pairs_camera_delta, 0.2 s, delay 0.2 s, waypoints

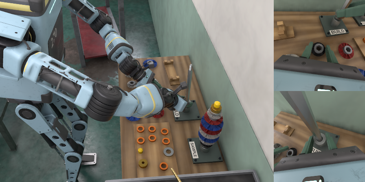R 222 46 1228, 63 8 78, 63 53 -56, 41. L 114 8 1337, 75 62 23, -34 66 -67, 43. Base. Camera 971, -2 -71 -70

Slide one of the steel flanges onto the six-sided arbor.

R: position x=-1 y=+4 z=+4 rotation rx=-0.1 ry=+0.3 rz=+0.4 grip=-10 | L: position x=+0 y=+0 z=+0 rotation rx=-0.5 ry=+0.0 rz=+0.0 | base forward=+0 left=+0 turn_left=+0.0
